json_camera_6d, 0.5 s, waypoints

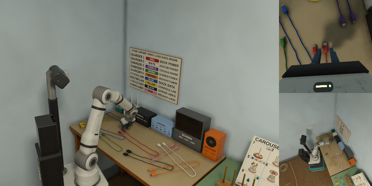R -118 281 1881, -29 71 65, 80 -20 57, 29. Base. Camera 970, 3 -93 -36
{"arm": {"position": [-0.118, 0.281, 1.881], "rotation": [-0.533, -0.680, 0.503, 0.796, -0.201, 0.572], "gripper": 0.029}, "base": [0.000, 0.000, 0.000]}

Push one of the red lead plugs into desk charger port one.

{"arm": {"position": [-0.120, 0.290, 1.886], "rotation": [-0.533, -0.680, 0.503, 0.795, -0.200, 0.572], "gripper": 0.029}, "base": [0.000, 0.000, 0.000]}
